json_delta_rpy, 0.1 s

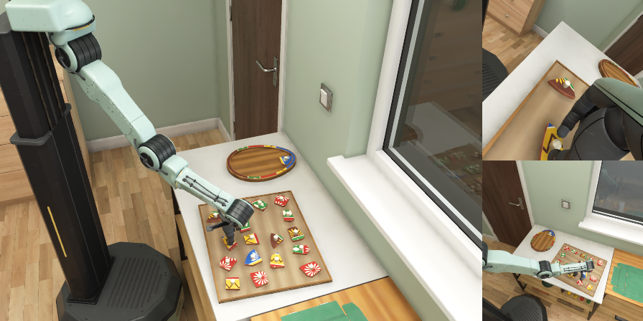R 572 -182 794, 1 0 -100, -31 95 0, 9, tips 19 36 148, 21 76 150, 8 52 89, -13 48 79. Base. Camera 762 -1345 2025, -10 79 -60, 99 11 -2

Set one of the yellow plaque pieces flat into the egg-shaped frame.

{"arm": {"position": {"x": 0.0, "y": 0.1, "z": -1.5}, "rotation": {"roll": 0.0, "pitch": 0.0, "yaw": 2.1}}}
